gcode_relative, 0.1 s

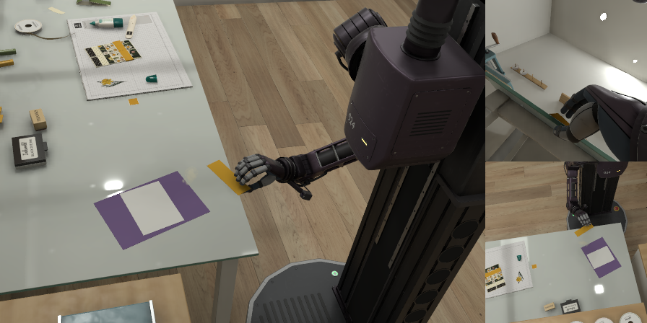R 282 -147 752, 91 32 -26, 24 9 97, 23, tips 13 22 105, 17 57 105, 3 57 106, -11 58 102, -23 59 92. Camera 592 700 1664, -24 -69 -68, -96 25 9

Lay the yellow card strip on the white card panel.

G91 G1 X0.0 Y0.0 Z0.0 A0.0 B0.0 C0.0 S11.7
M100 (thumb) 0.1 3.0 0.0
M100 (index) 0.5 -3.0 0.0
M100 (middle) 0.0 -3.0 0.0
M100 (ring) 0.0 -2.5 0.0
M100 (little) 0.0 -2.4 0.0
